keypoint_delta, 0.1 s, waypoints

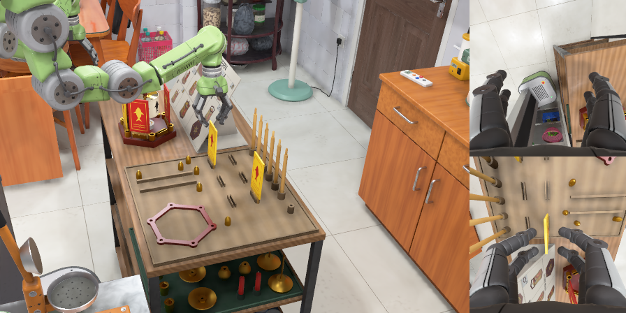R -35 847 1471, 3 99 -10, -94 0 -33, 34, tips 18 -25 146, 18 25 147, -18 25 147, -18 -25 147. L -570 859 1900, 0 100 0, 99 0 12, 126, tips 18 74 147, 18 -74 147, -18 -74 147, -18 74 147. Base. Camera 1028, 2 56 83, 100 -4 0

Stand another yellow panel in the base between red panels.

R497502499499500501507501503t500500500i500499500m500500500r500500500 L499500500 B500500500
